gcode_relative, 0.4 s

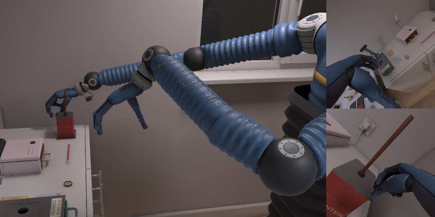R 1019 -628 869, 37 0 -93, 93 0 37, 33, tips 15 17 145, 23 65 142, 6 66 142, -9 31 71. L 775 -25 1084, 0 0 -100, -100 0 0, 116, tips 15 27 139, 23 -111 142, 6 -111 142, -11 -111 137. Camera 872 990 1579, -20 -90 -39, -98 20 3

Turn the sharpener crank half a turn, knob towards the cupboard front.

T1 G91 G1 X0.0 Y0.0 Z0.0 A0.0 B0.0 C0.0 S20.8
T1 M100 (thumb) 0.0 6.5 0.0
T1 M100 (index) 0.0 -8.0 0.0
T1 M100 (middle) 0.0 -6.7 0.1
